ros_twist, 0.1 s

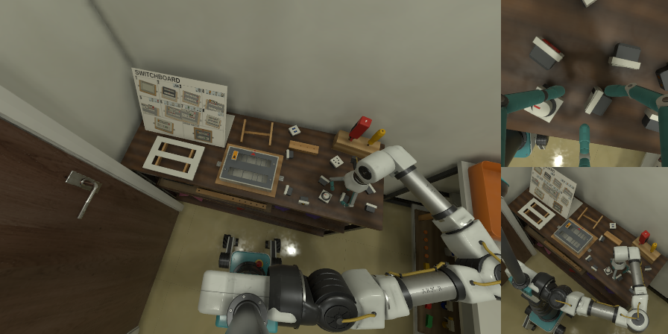R 420 -368 52, -2 -5 -100, -43 -90 5, 63, tips 0 -38 200, 33 19 200, -33 19 200. Base. Camera 162 -5 952, 36 4 -93, 9 -100 -1

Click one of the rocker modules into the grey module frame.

twist: {linear: {x: 0.007, y: -0.001, z: -0.073}, angular: {x: 0.00, y: 0.00, z: 0.00}}
gripper: {position: 0.063}
thumb: {thumb_x: 0.000, thumb_y: 0.000, thumb_z: 0.000}
index: {index_x: 0.000, index_y: 0.000, index_z: 0.000}
middle: {middle_x: 0.000, middle_y: 0.000, middle_z: 0.000}
cmd_vel: {linear: {x: 0.000, y: 0.000}, angular: {z: 0.00}}
